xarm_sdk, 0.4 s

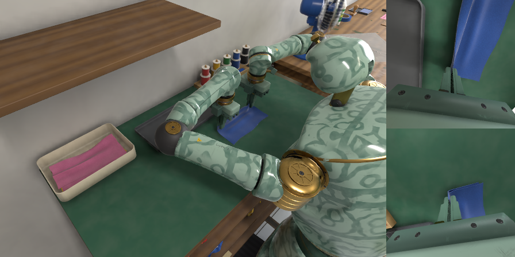R 511 -93 830, 2 -1 -100, -100 0 -2, 3. L 509 93 831, 3 -1 -100, -100 0 -3, 3. Base. Camera 76 648 1480, 52 -50 -69, -69 -72 0
right.set_servo_cartesian([510.9, -93.4, 830.4, -179.1, -0.5, -89.8])
right.set_gripper_position(24)
left.set_servo_cartesian([509.4, 93.4, 831.4, -178.4, -0.4, -90.2])
left.set_gripper_position(22)
base.move(0.0, 0.0, 0.0)

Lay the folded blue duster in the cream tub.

right.set_servo_cartesian([506.8, -93.4, 863.3, -174.2, -0.5, -89.8])
right.set_gripper_position(37)
left.set_servo_cartesian([505.1, 93.2, 863.8, -173.3, 0.1, -90.2])
left.set_gripper_position(44)
base.move(0.0, -0.1, 0.0)
